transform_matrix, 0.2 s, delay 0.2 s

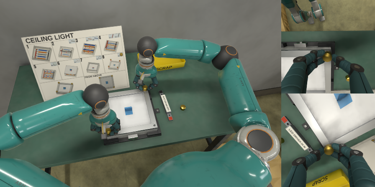R 524 -84 76, 0 -1 -100, 65 76 -1, 15, tips 0 -17 145, 12 17 147, -12 14 146. L 388 144 77, 0 -1 -100, 29 96 0, 15, tips 0 16 145, 12 -16 146, -12 -16 146. Base. Camera 65 158 738, 53 -25 -81, -41 -91 1
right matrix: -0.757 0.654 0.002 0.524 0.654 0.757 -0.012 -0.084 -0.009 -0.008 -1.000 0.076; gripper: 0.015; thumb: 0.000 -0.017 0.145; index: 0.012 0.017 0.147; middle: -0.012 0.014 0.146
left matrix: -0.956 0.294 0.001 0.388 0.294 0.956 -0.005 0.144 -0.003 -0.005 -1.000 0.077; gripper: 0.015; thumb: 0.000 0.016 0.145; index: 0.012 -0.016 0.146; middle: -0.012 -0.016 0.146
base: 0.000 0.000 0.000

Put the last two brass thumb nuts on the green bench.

right matrix: -0.398 0.917 0.001 0.514 0.917 0.398 -0.013 -0.113 -0.012 -0.004 -1.000 0.096; gripper: 0.000; thumb: 0.000 -0.009 0.142; index: 0.012 0.008 0.144; middle: -0.012 0.010 0.144
left matrix: -0.896 0.445 0.001 0.400 0.445 0.896 -0.006 0.159 -0.003 -0.006 -1.000 0.096; gripper: 0.000; thumb: 0.000 0.007 0.142; index: 0.012 -0.008 0.143; middle: -0.012 -0.008 0.144
